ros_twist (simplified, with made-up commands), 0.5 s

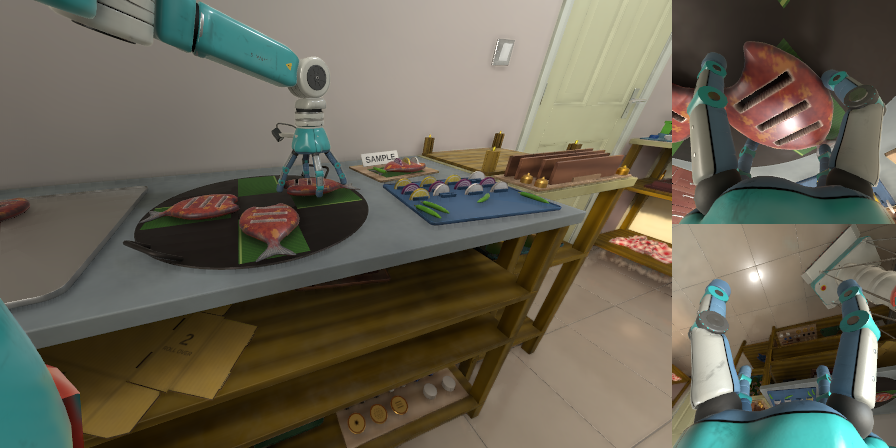R 302 -379 311, 0 0 -100, 0 100 0, 126, tips 0 -73 123, 72 0 123, 0 72 123, -72 0 123. L 540 460 36, 0 0 -100, 50 86 0, 96, tips 0 56 124, 76 0 122, 0 -53 123, -77 0 121. Base. Head 40 27. Camera 147 59 217, 68 57 -45, 64 -77 0

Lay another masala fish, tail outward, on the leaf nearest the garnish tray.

right_twist: {linear: {x: 0.000, y: 0.000, z: 0.000}, angular: {x: 0.00, y: 0.00, z: 0.00}}
right_gripper: {position: 0.126}
right_thumb: {thumb_x: 0.000, thumb_y: 0.000, thumb_z: 0.000}
right_index: {index_x: 0.000, index_y: 0.000, index_z: 0.000}
right_middle: {middle_x: 0.000, middle_y: 0.000, middle_z: 0.000}
right_ring: {ring_x: 0.000, ring_y: 0.000, ring_z: 0.000}
left_twist: {linear: {x: -0.005, y: -0.002, z: -0.020}, angular: {x: 0.00, y: 0.00, z: -0.02}}
left_gripper: {position: 0.081}
left_thumb: {thumb_x: 0.000, thumb_y: 0.000, thumb_z: 0.000}
left_index: {index_x: 0.000, index_y: 0.000, index_z: 0.000}
left_middle: {middle_x: 0.000, middle_y: 0.000, middle_z: 0.000}
left_ring: {ring_x: 0.000, ring_y: 0.000, ring_z: 0.000}
cmd_vel: {linear: {x: 0.000, y: 0.000}, angular: {z: 0.000}}
head: {pan: 0.00, tilt: 0.00}
